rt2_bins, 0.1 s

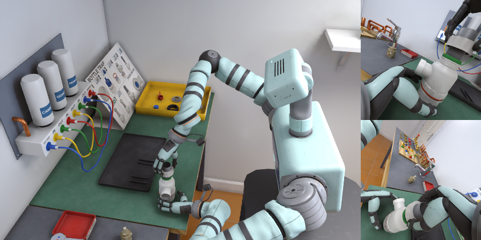R 486 -4 152, 1 -1 -100, 73 69 0, 41, tips 14 11 105, 18 64 105, 4 65 105. L 475 12 24, 54 -78 -31, -83 -56 0, 68, tips 13 0 104, 17 -80 105, 3 -81 105. Base. Camera 343 818 991, 9 -80 -60, -99 -11 0

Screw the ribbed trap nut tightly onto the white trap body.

0 128 128 122 128 128 128 171 128 127 128 128 129 128 128 128 128 131 125 126 128 128 128 74 128 126 128 128 129 128 128 129 128 128 128 128
